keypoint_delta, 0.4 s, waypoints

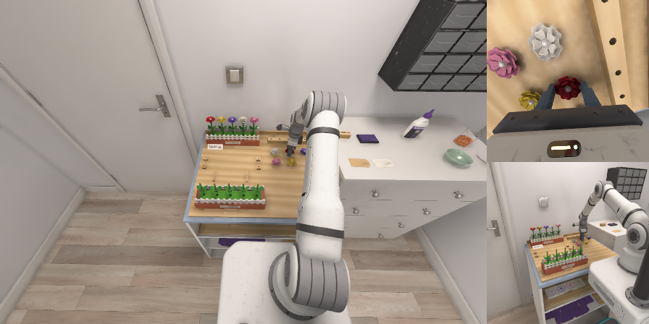R 267 758 696, 0 100 0, 32 0 95, 50. Base. Head 2 51. Camera 793, 0 78 63, 100 0 0

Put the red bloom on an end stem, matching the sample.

R500500500501501505499501496 B500500500 E499500
